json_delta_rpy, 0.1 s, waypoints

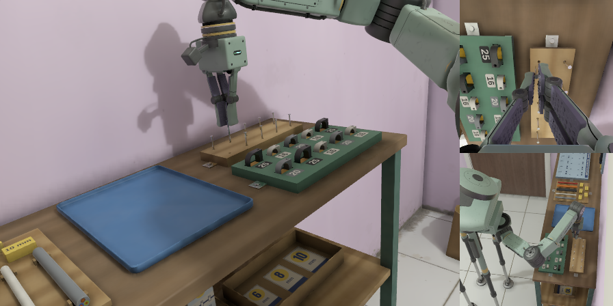R 675 56 96, 0 1 -100, 100 1 0, 5. Base. Camera 150 525 268, 71 -62 -33, -68 -72 -13

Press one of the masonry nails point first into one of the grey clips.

{"arm": {"position": {"x": -39.8, "y": 0.1, "z": 5.7}, "rotation": {"roll": -0.4, "pitch": 0.3, "yaw": -0.6}, "grip": 0.00}, "base": {"forward": -0.5, "left": -0.4, "turn_left": 0.0}}
